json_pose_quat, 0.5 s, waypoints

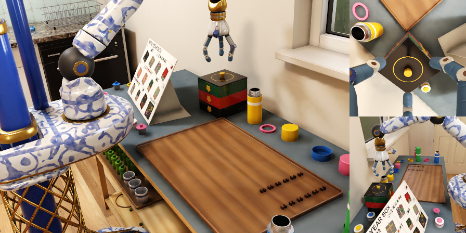R 642 57 264, 2 0 -100, -34 94 0, 79, tips 0 -48 146, 41 24 146, -41 24 146. Base. Camera -188 -1186 725, 39 81 -43, 88 -47 -8
{"arm": {"position": [0.642, 0.057, 0.264], "rotation": [0.010, -0.170, 0.985, 0.000], "gripper": 0.079, "thumb": [0.000, -0.048, 0.146], "index": [0.041, 0.024, 0.146], "middle": [-0.041, 0.024, 0.146]}, "base": [0.000, 0.000, 0.000]}

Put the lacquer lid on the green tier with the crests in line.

{"arm": {"position": [0.640, 0.053, 0.268], "rotation": [0.007, -0.170, 0.985, -0.001], "gripper": 0.080}}
